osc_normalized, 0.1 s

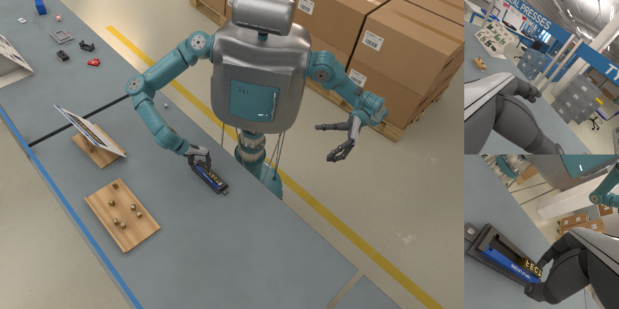R 418 -138 75, 30 26 -92, -61 79 3, 17, tips 15 24 125, 15 70 125, 7 42 71. L 417 281 384, 39 -89 -25, -90 -42 8, 96, tips 15 12 123, 21 -106 124, 4 -106 125. Base. Camera 1203 133 1251, -60 -12 -79, -23 97 3

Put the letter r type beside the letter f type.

[0.032, -0.057, -0.002, -0.022, 0.051, -0.177, 0.65, 0.000, 0.000, 0.000, 0.001, -0.008, -0.003, 0.000, 0.000, 0.000, 0.000, 0.000, 0.000, 0.000, 0.000, 0.000, -1.00, 0.000, 0.000, 0.000, 0.000, 0.000, 0.000, 0.000, 0.000, 0.000, 0.000, 0.000, 0.000]
